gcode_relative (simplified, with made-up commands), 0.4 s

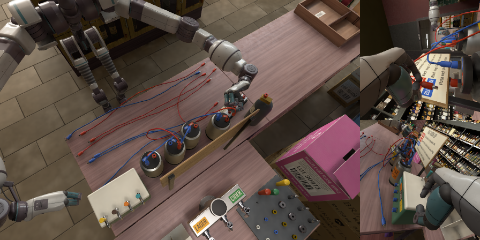R 909 -416 262, 10 22 -97, 40 88 24, 10, tips 24 36 133, 26 80 135, 8 54 93. L 992 400 300, 82 -52 -22, 34 76 -55, 0, tips 17 -48 133, 29 -64 136, 9 -55 84. Base. Camera 1171 -105 1184, -31 27 -91, 58 82 4

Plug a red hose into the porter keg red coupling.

T1 G91 G1 X0.0 Y0.0 Z0.0 A0.0 B0.0 C0.0 S10.7
T2 G91 G1 X-3.4 Y-14.6 Z-12.6 A0.1 B0.2 C-1.6 S0.0
T2 M100 (thumb) -0.4 -2.2 -2.0
T2 M100 (index) 0.7 2.1 -1.1
T2 M100 (middle) 0.0 -0.6 -2.7
